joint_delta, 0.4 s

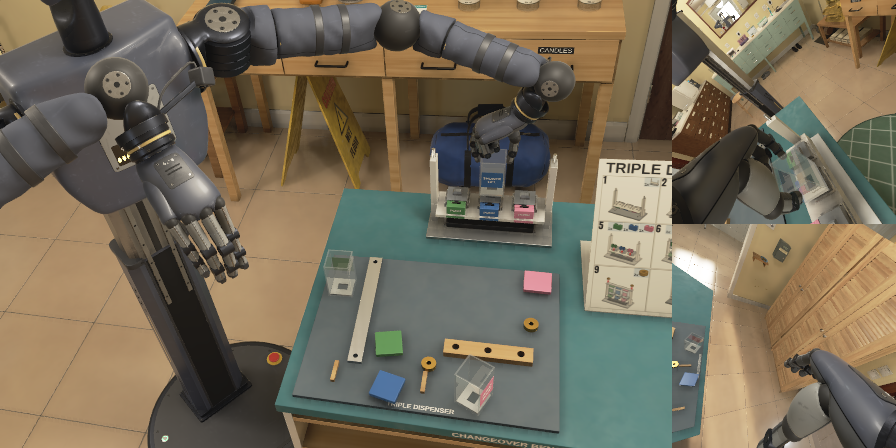R joints 112 30 -79 112 -101 97 -100, 484 -58 505, 0 0 -100, 100 0 0, 96, tips 15 -12 123, 21 106 124, 4 106 125, -13 107 122, -28 104 102. L joints 69 67 -83 46 103 -111 -163, 393 599 193, 1 0 -100, 79 61 1, 31, tips 15 -14 124, 15 -76 125, 6 -45 63, -10 -43 56, -22 -42 51. Torso joints 895. Base. Camera 1115 -274 1123, -60 39 -70, 63 77 -12

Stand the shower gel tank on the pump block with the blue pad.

L496497499498498503501485t501483498i502517497m500500501r500500500l501501501 B500500500
